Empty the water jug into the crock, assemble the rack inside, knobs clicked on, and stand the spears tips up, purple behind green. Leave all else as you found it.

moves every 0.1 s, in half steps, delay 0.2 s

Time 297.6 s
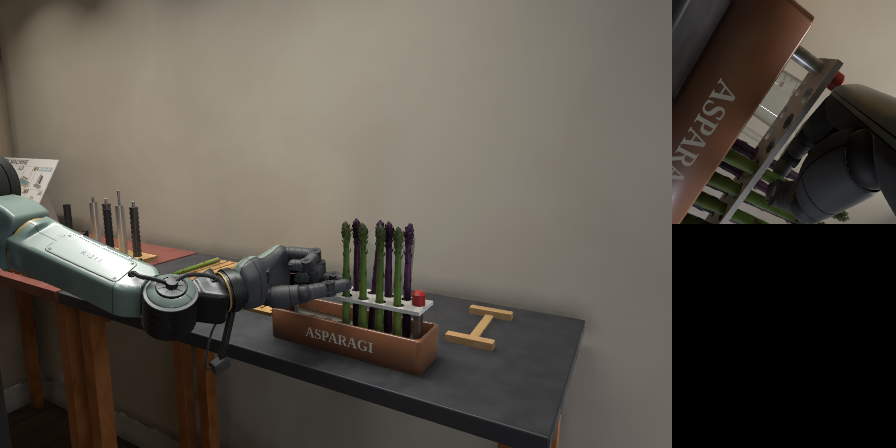C511 R503563435600500502498489599000t519544648i521571650m508554578r487550569e372523419

Rt501499500i500501500
Rt500499500i500502500
Rt500495500i499505500m500500501r500500501
Rt500494500i499504500m500501504r500499505
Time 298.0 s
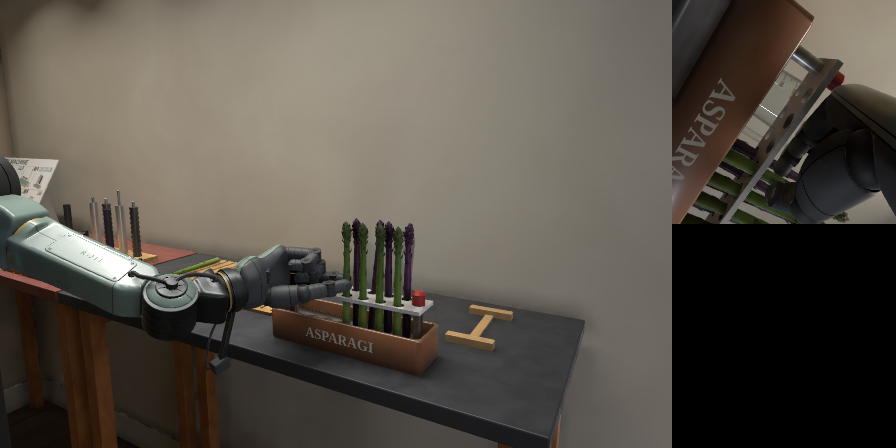C511 R503563435600500502498489599001t519543649i521573650m508554578r487550569e372523419

Ri499502500m500499508r500499507
Rr500499507
R490500500m500500503r500499505
R473500500m500500503r500499503
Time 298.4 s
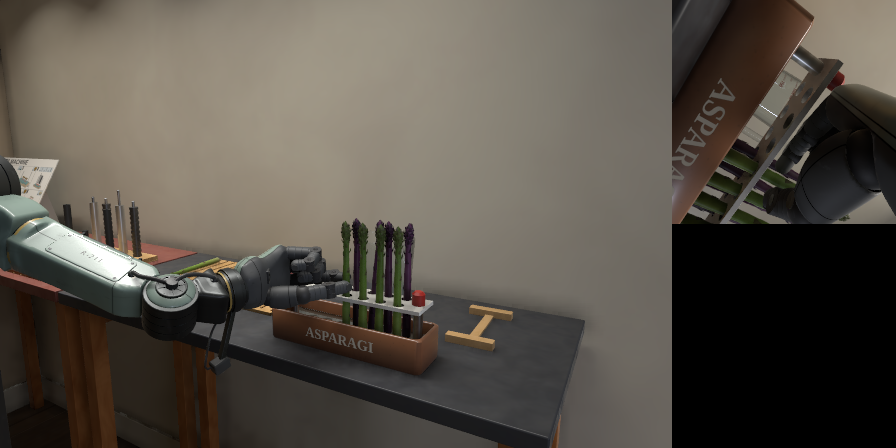C511 R503563435600500502498489599008t519537648i521576650m508553585r487549576e372523419

R457498500503500500500i500498500m499500504r500500502
R453494500506500501500t501504499i501495499m499499502r499500500
R453490508511504502500t500501500i500498500m500500502r500500501
R458482517522508503500i500499500
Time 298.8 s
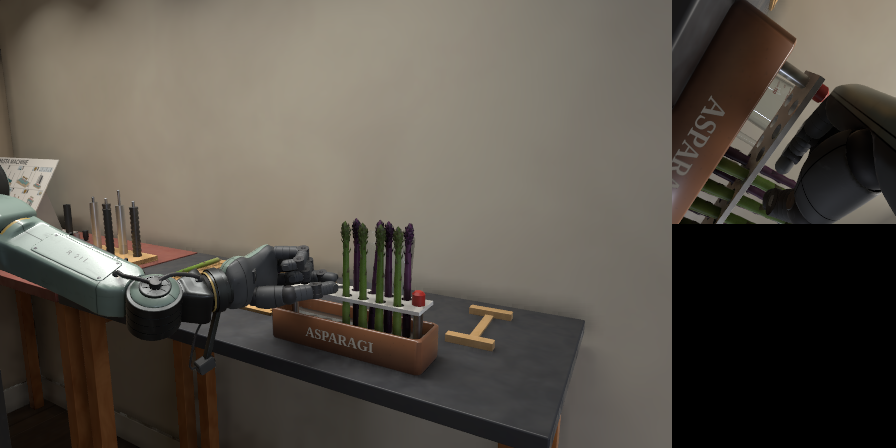C511 R495562435600501502498487599006t519538648i521574650m508552589r486549579e364523421

R461474524531510504500t500502500i500496499m500500499r500500499
R463466530534512505500t500500501i500499500m499500500r500500501
R465466534534512505500t500501500i500499500m500500501r500500501
R471470534532512503500t500504499i500496499m500500499r500500499
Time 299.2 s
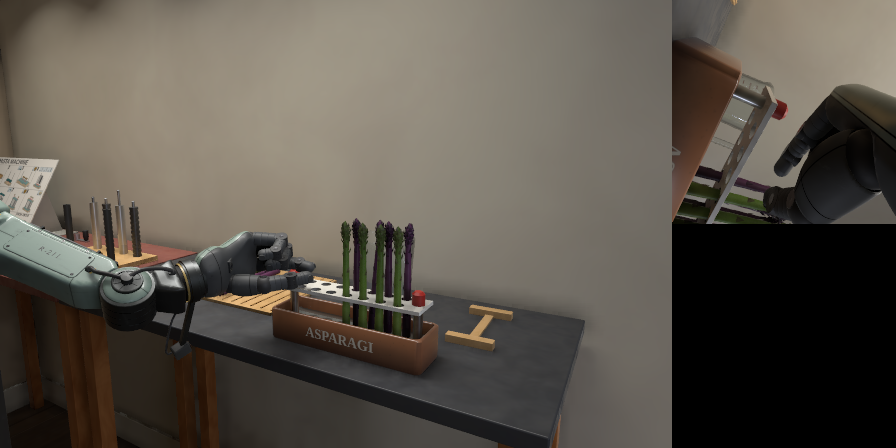C511 R487557440600505495506467594003t520540648i521571650m508552589r486548579e352522422

R476474535530510503500t500501500i500501500m500500501r500500499
R484482532526508501500
R489488528523508500500m500500501r500500501
R490492530521508502500
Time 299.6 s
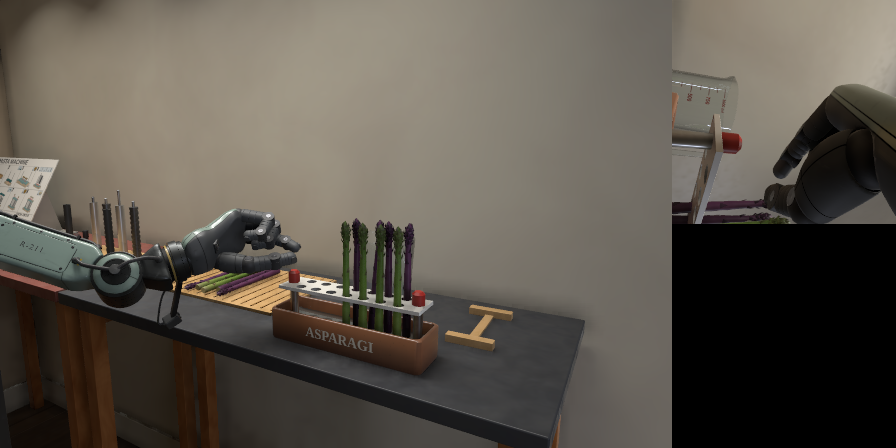C511 R481552447599510489515447584002t519541649i521571650m508552590r487548579e344520417

R492494529521508502500
R493496528521508502500
R494496529521508502500
R494500529520508503500
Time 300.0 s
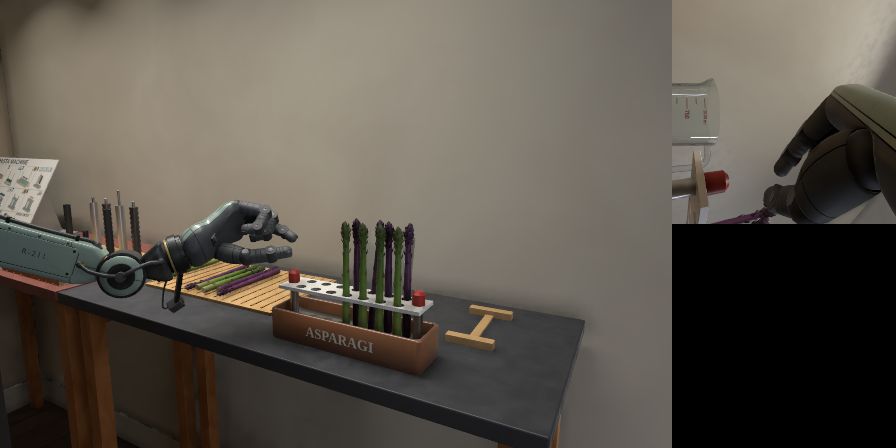C511 R480550453598514485521435573003t519540649i521572650m508552590r486548580e345520411

R494502529521508504500
R494502532521510504500
R494504535522512506500
R492508536522512506500
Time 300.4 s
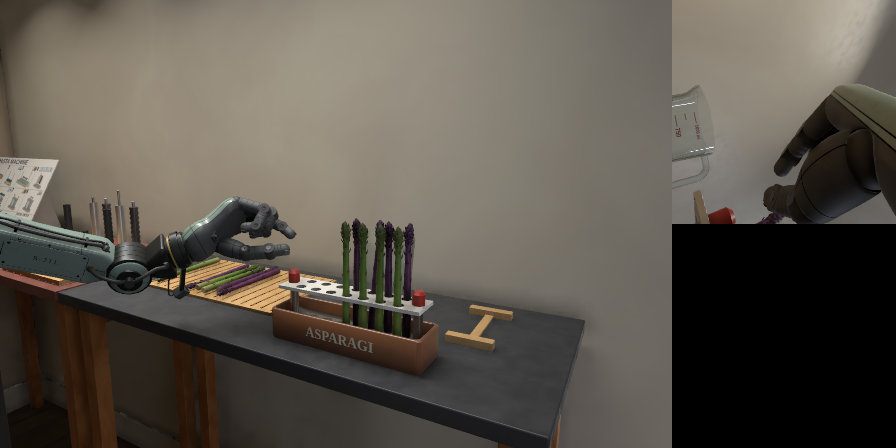C511 R478551460596519481527425560003t519540649i521572650m508552590r486548580e350521408

R490508540522514509500
R486510545524516512500
R484510552526518515500
R484514555528520517500
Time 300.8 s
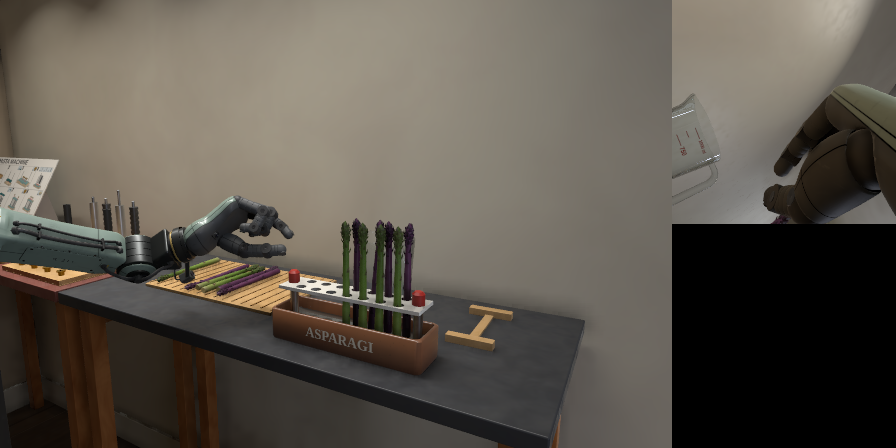C511 R475553468592529475538418542003t519540649i521572650m508552590r486548580e359522408

R483514558526520518500
R483514558524520519500
R482514556526520521500
R481514554524520522500
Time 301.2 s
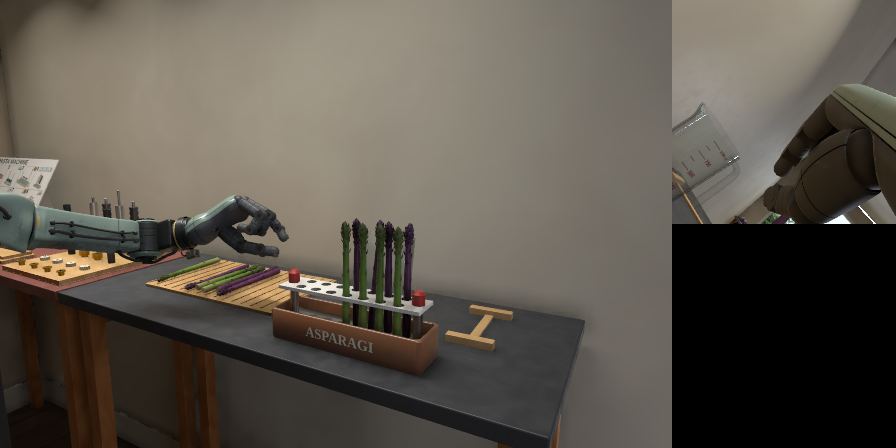C511 R471557480583546469553417519003t519540649i521572650m508552590r486548580e368523418

R481512554522520523500
R482512553524520525500
R483512550524520525500
R482514549522520526500
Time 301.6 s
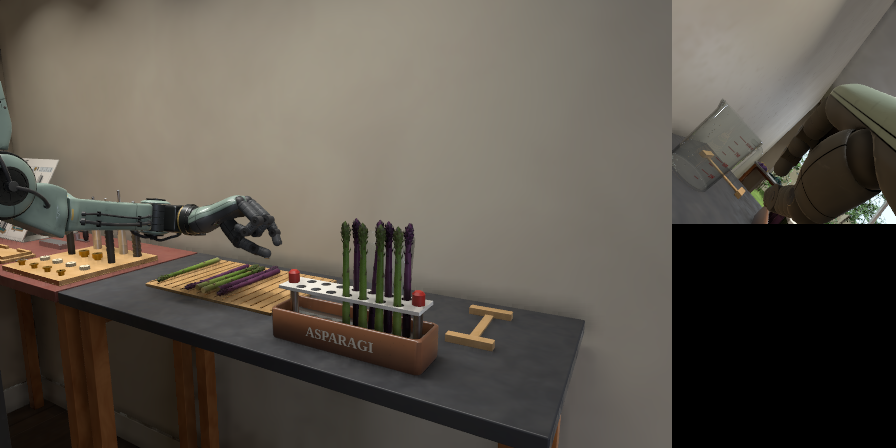C511 R466561492569565468567426495003t519540649i521572650m508552590r486548580e373522431

R483514548522520526500
R484512545522518526500
R484512545522518526500
R486514541523518528500
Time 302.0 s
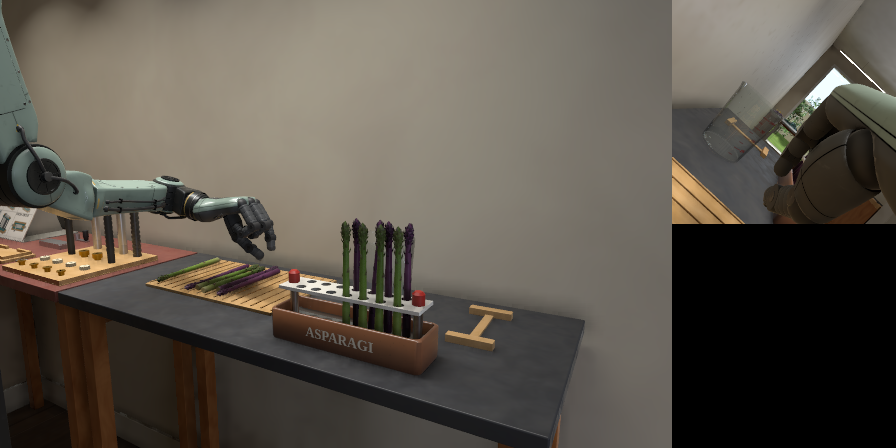C511 R461565503550582472578443473003t519540649i521572650m508552590r486548580e378520444

R486516538522518529500
R486516535520516527500
R490518533520516527500
R490520527520516527500
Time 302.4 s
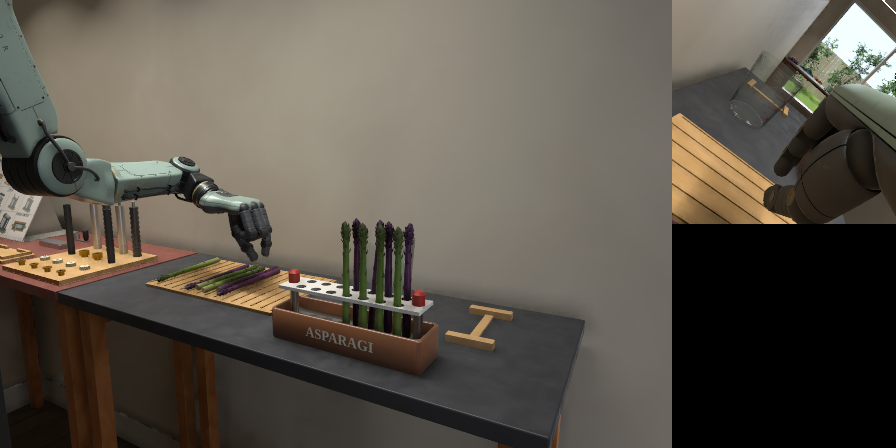C511 R457569512529594481582465455003t519540649i521572650m508552590r486548580e382517453

R492518523519516526500
R495518516520514523500
R497516510514510519500
R498510507510508513500
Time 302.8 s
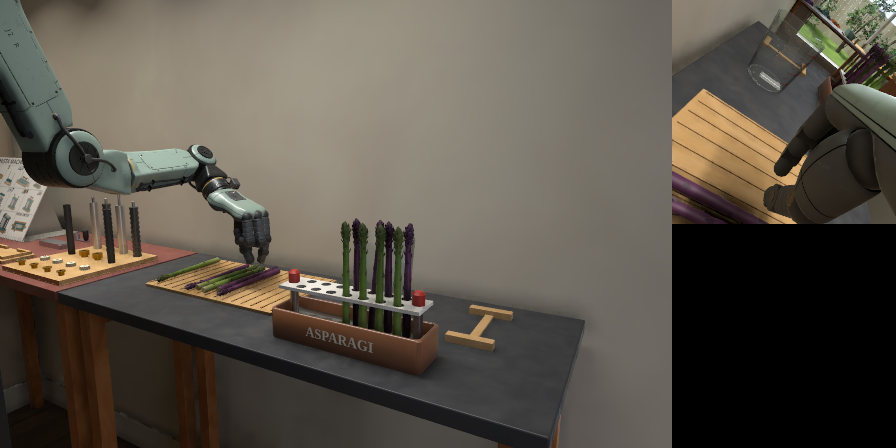C511 R454574518509599493580488442003t519540649i521572650m508552590r486548580e386514458

R498506504506504508500
hold
hold
hold
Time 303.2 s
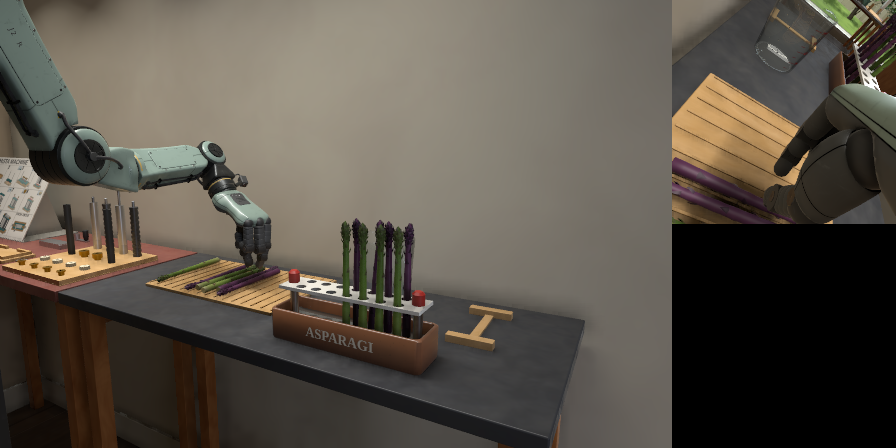C511 R453576519502600498579497438003t519540649i521572650m508552590r486548580e388514458

R494512489
R488522481
R486528481502500499500
R488530484
R492528489
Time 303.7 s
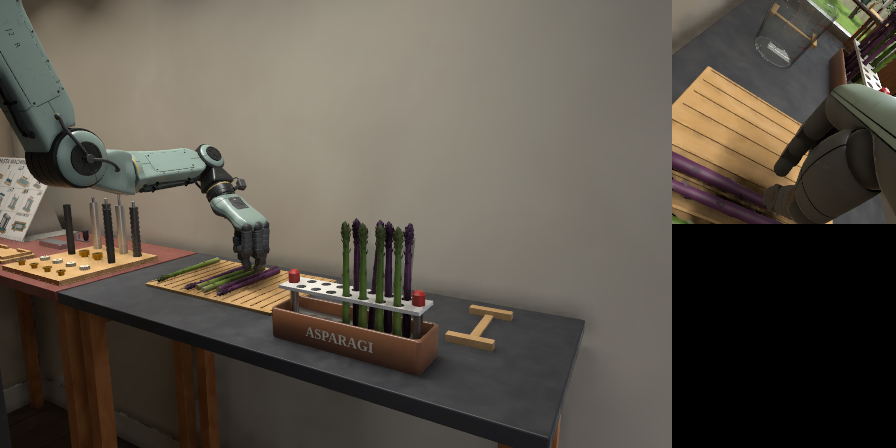C511 R452579516503600498579497439003t519540649i521572650m508552590r486548580e386515455

R496520498
R497512502
R495508504
R502506499
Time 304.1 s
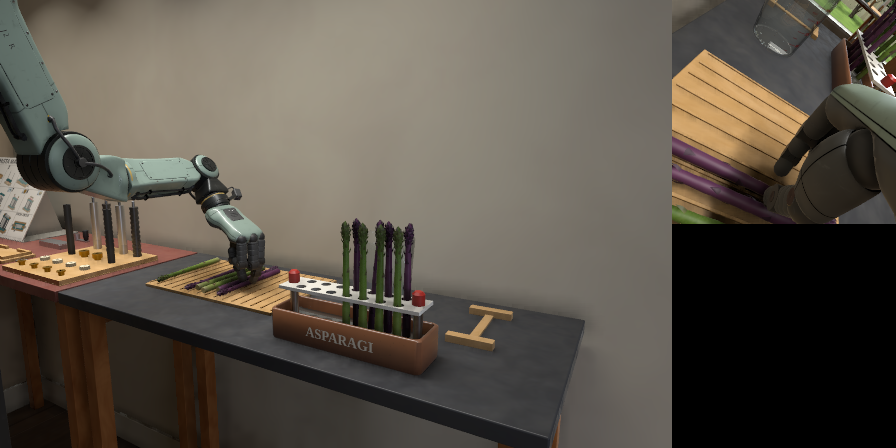C511 R450584515503600498579497438003t519540649i521572650m508552590r486548580e385516454

R508502494
R505502496
R497502502
R495504504
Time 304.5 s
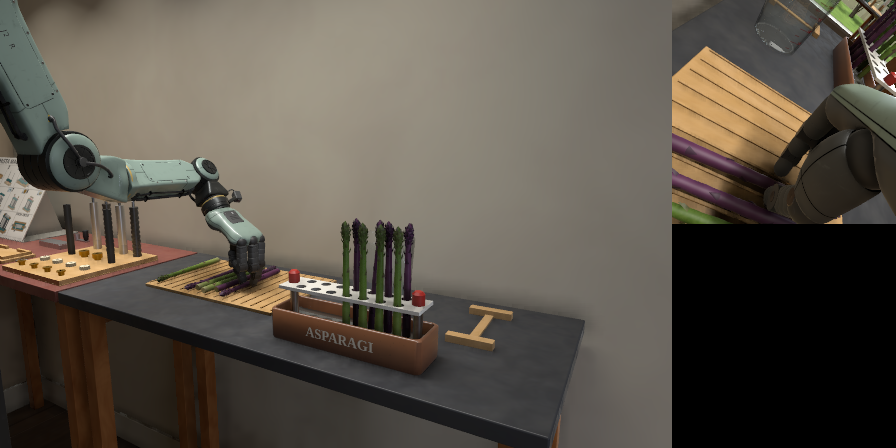C511 R451585514503600499579497438003t519540649i521572650m508552590r486548580e385516454

R498506501
R500506500
hold
Rt501502500i500499500
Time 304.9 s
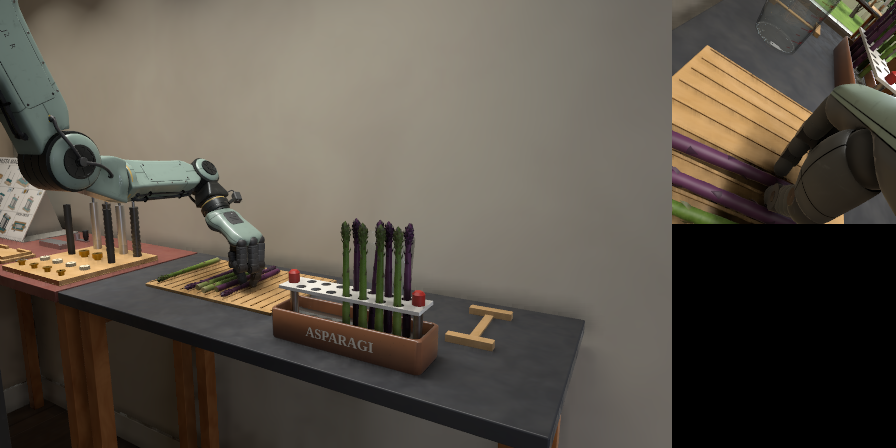C511 R450586515503600499579497439002t519541649i521572650m508552590r486548580e385515454

Rt500505500i500496500
hold
Rt501505500i501496500
Rt501506500i500501500
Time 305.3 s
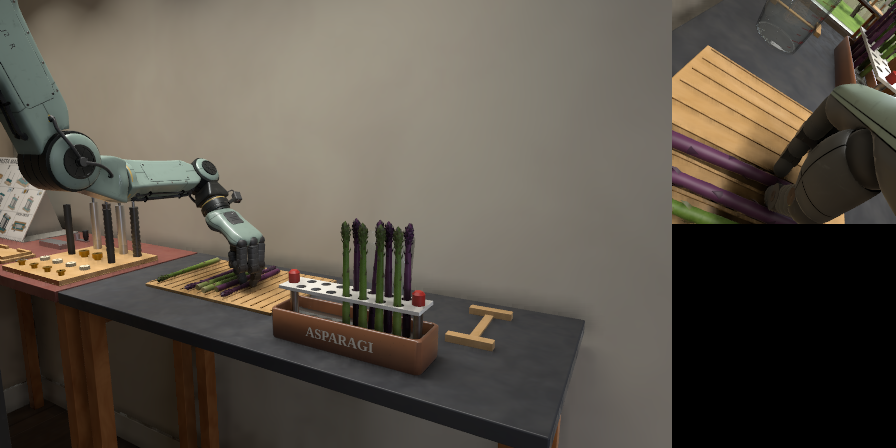C511 R450586515503600499579497439001t519542649i521571650m508552590r486548580e385516454

Rt501506500i500501500
Rt501504499i500496499m500500499
Rt501507497i501491498m500500497r500500497
Rm500499496r500500496
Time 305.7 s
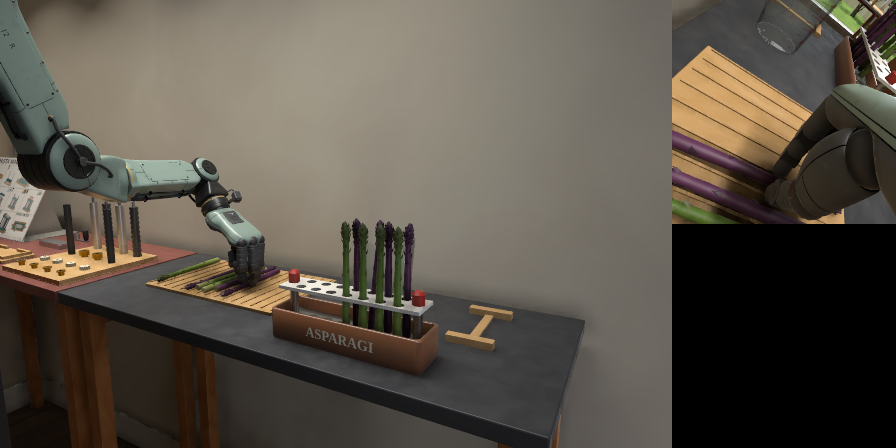C511 R450585515503600499579497439000t519545650i521571651m508552590r486548580e385516454

R500502497m500500496
R499498498m500500496r500500497
R500492497m500500496r500500497
R505488496
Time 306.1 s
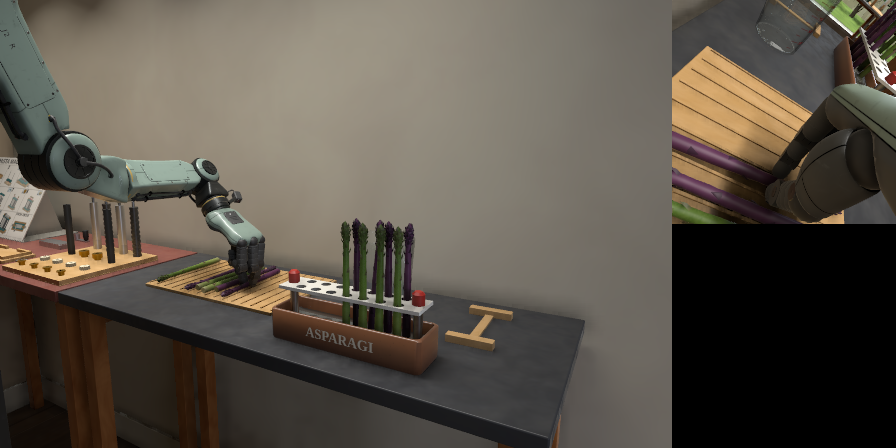C511 R451585515503600499579497439000t519544649i522569650m508552585r487549576e385516454

R512492493m500500496r500501497
R517500490
R512510493m500501497r500501497
R503516498t501505498i501495498
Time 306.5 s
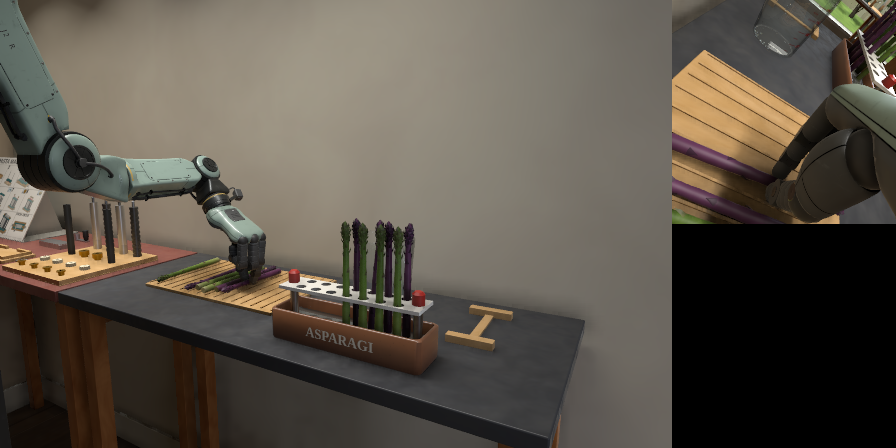C511 R452584513503600498579497439000t519544649i522568650m508552581r486549572e386516453

R500512500t500502500i500498500m500500501r500500501
Rt500499500i500501500
hold
Rt500499500i500501500
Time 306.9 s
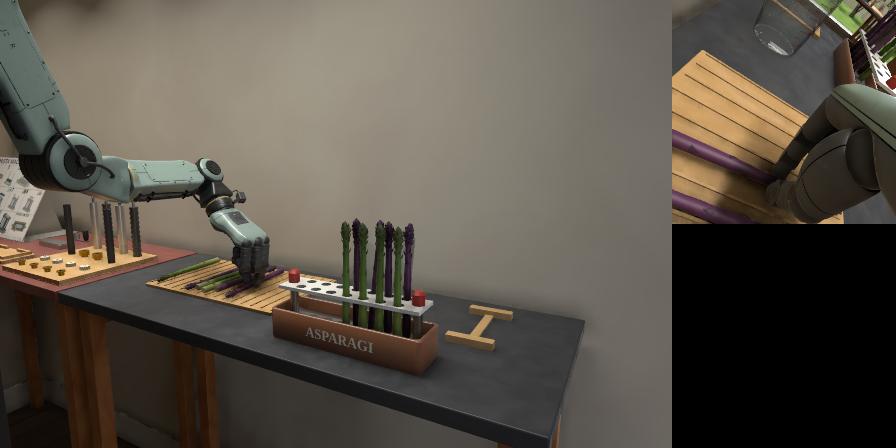C511 R453585513503600499579497438000t519544649i521569651m508553580r486550571e386516454

Rt501498500i500501500
Rt501502500i500498500m500500509r500499508
Rt502505499i501493498m500500507r500499506
Rt502507498i501492497m500500501r500500501
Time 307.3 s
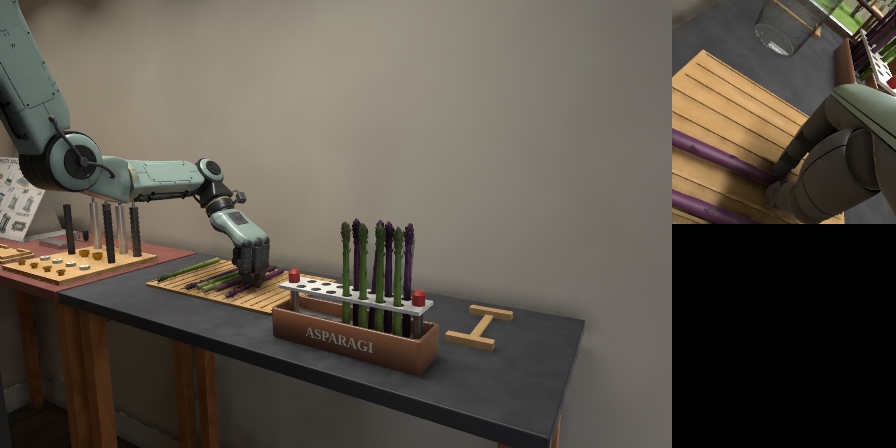C511 R453586513503600499579497438000t518543648i522570651m508553581r486550572e386516454

Rm500500496r500500496
Ri501493498
Rm500500496r500500497
Rr500501497
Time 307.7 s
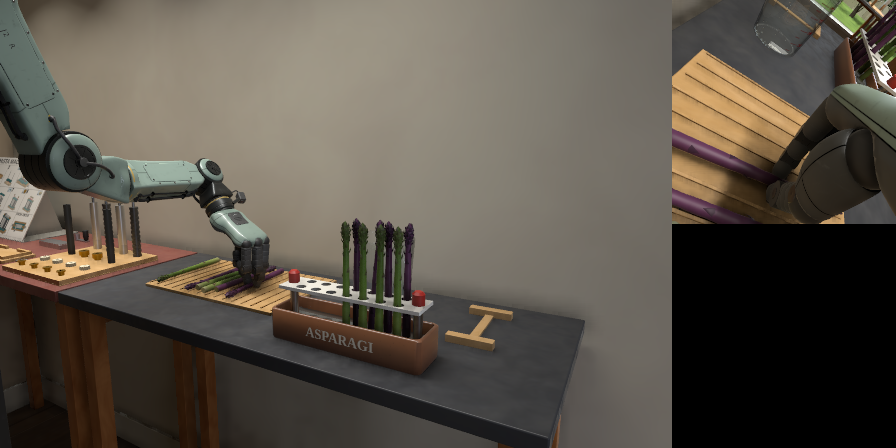C511 R453586513503600499579497439000t518544648i522569650m508553584r487549575e386516454

Rm500500496r500501497
R500500500
R500494500m500501498r500501498
R500484500
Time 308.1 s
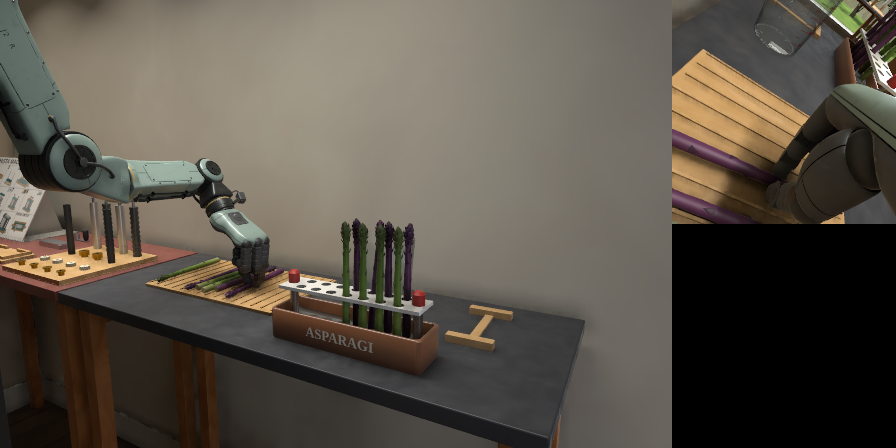C511 R453586513503600499579497439000t519544648i522568650m508553580r487550571e386516454

R497476500
R497474500
R500476500
R500484500
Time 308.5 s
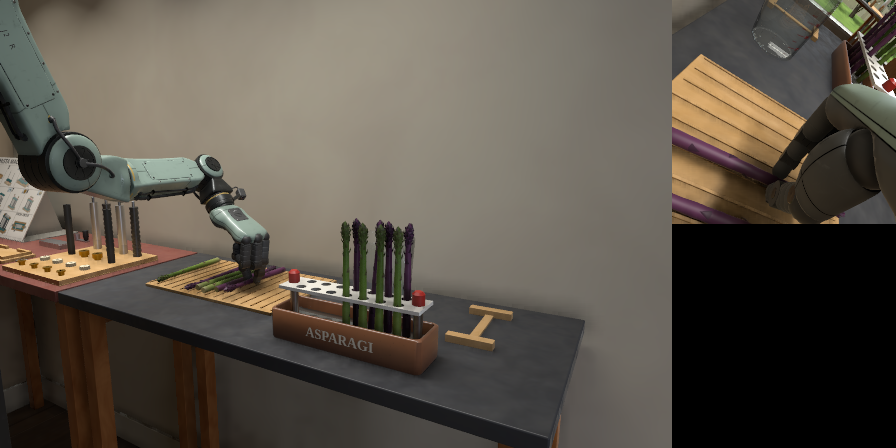C511 R453582513503600499579497438000t519544648i522568650m508554578r486551569e386516453

hold
hold
R502492499498498497500
R505484496494494492500
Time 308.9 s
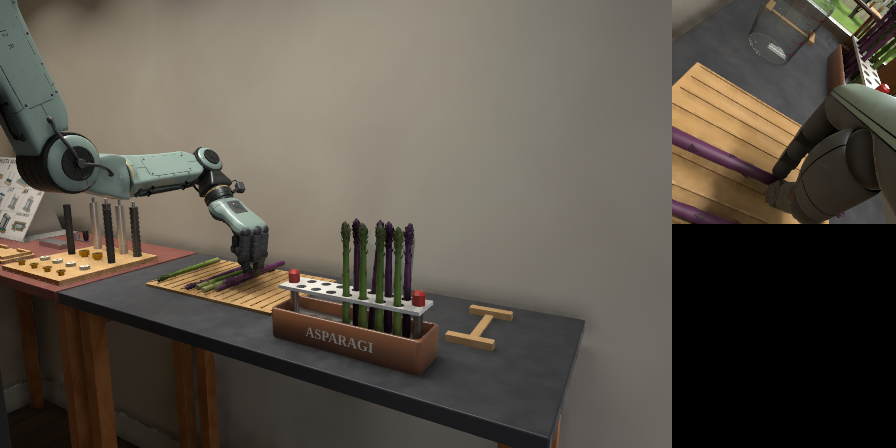C511 R453579513503600498579497438000t519544648i522568650m508554578r486551569e386516453

R507480492489488488500t500507498
R509480488485484484500
R512478483483482480500
R516478478480480477500
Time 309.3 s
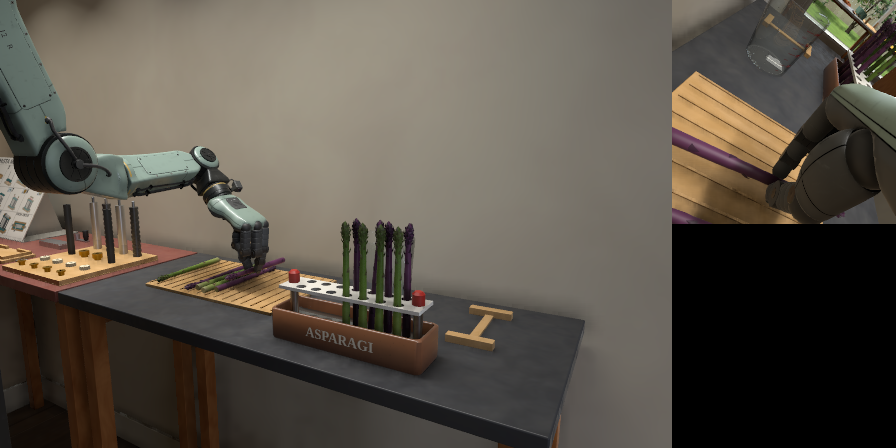C511 R455576511510599493582488444000t519544648i522568650m508554578r486551569e384517451

R520480473479480476500
R523482470482478476500
R524484469480478477500
R525486466479480476500
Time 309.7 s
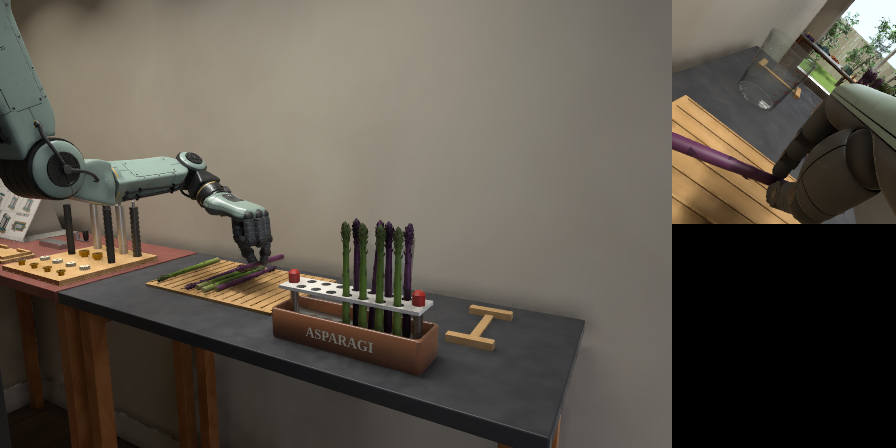C511 R459571506528594481586466460000t518544648i522568650m508554578r486551569e380519445

R526484465481480474500
R525486464480478477500
R527486462480478477500
R528488461479478476500
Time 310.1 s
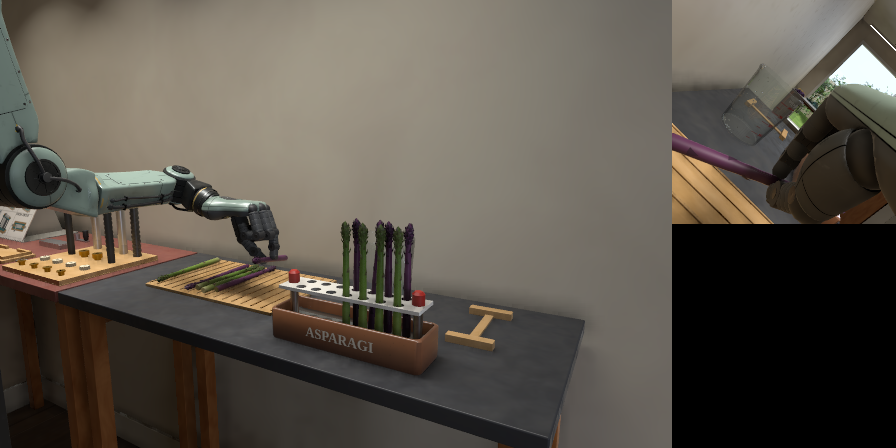C511 R466567498548584474583447481000t518544648i522568650m508554578r486551569e376521436

R527488462479478476500
R527486462479480476500
R527486460481480474500
R527486460480478477500
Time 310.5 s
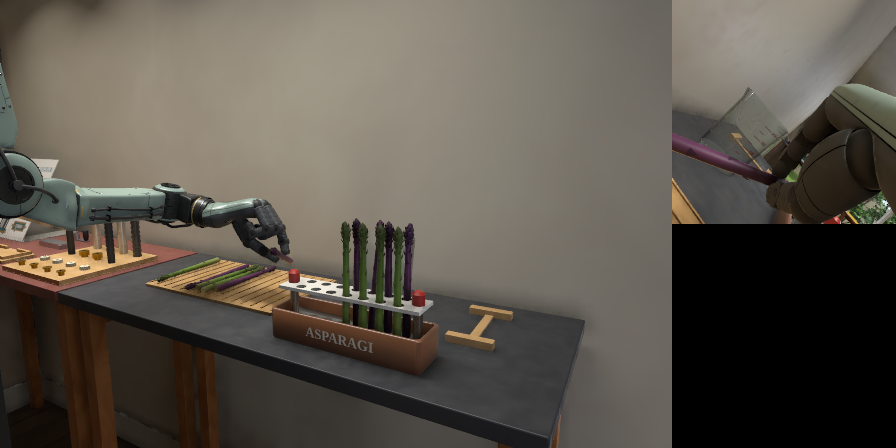C511 R473563490565570471574433504000t518544648i522568650m508554578r486551569e372523426

R527486460479478478500
R527484460479480476500
R524484459479480476500
R526482461479478478500
